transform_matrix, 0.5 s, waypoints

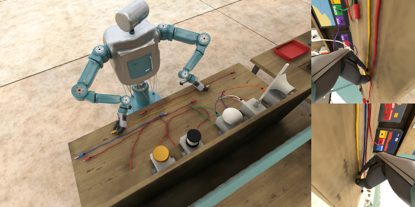R 504 -372 13, 0 -79 -62, 100 0 0, 13, tips 15 27 124, 16 66 125, 6 44 74. L 501 375 14, -1 79 -62, -100 -1 0, 13, tips 14 -27 125, 15 -67 126, 7 -43 74. Base. Camera 1089 -295 995, -54 22 -81, 46 88 -7
right matrix: -0.001 1.000 0.003 0.504 0.616 0.003 -0.788 -0.372 -0.788 0.001 -0.616 0.013; gripper: 0.013; thumb: 0.015 0.027 0.124; index: 0.016 0.066 0.125; middle: 0.006 0.044 0.074
left matrix: 0.005 -1.000 -0.010 0.501 -0.616 -0.011 0.788 0.375 -0.788 0.002 -0.616 0.014; gripper: 0.013; thumb: 0.014 -0.027 0.125; index: 0.015 -0.067 0.126; middle: 0.007 -0.043 0.074
base: 0.000 0.000 0.000

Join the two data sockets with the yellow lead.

right matrix: -0.005 1.000 0.006 0.503 0.618 0.008 -0.787 -0.372 -0.787 0.000 -0.618 0.013; gripper: 0.007; thumb: 0.015 0.031 0.124; index: 0.016 0.062 0.125
left matrix: 0.010 -1.000 -0.004 0.501 -0.613 -0.009 0.790 0.376 -0.790 -0.005 -0.613 0.013; gripper: 0.005; thumb: 0.015 -0.033 0.125; index: 0.015 -0.061 0.126; middle: 0.007 -0.043 0.073
